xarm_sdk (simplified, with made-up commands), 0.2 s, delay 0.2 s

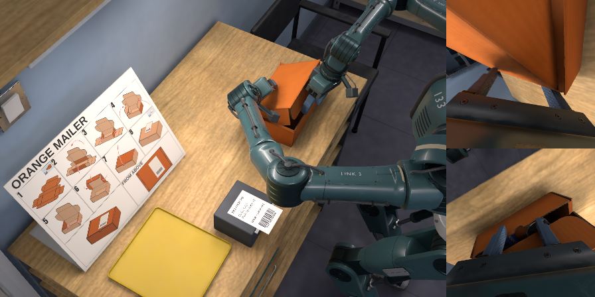R 418 -23 78, 21 19 -96, 20 95 23, 60. L 562 22 81, 10 -72 -68, 49 63 -60, 91. Base. Camera 160 909 1143, 30 -51 -81, -86 -51 0
right.set_servo_cartesian([418.0, -23.1, 78.0, 166.6, 9.1, 166.0])
right.set_gripper_position(461)
left.set_servo_cartesian([562.0, 21.7, 81.2, -138.8, 24.7, 162.2])
left.set_gripper_position(700)
base.move(0.0, 0.0, 0.0)

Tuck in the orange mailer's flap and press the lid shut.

right.set_servo_cartesian([417.0, -38.8, 85.1, 178.0, 12.3, 169.1])
right.set_gripper_position(711)
left.set_servo_cartesian([560.5, 21.4, 81.5, -136.9, 25.9, 162.2])
left.set_gripper_position(699)
base.move(-0.1, 0.0, 0.0)
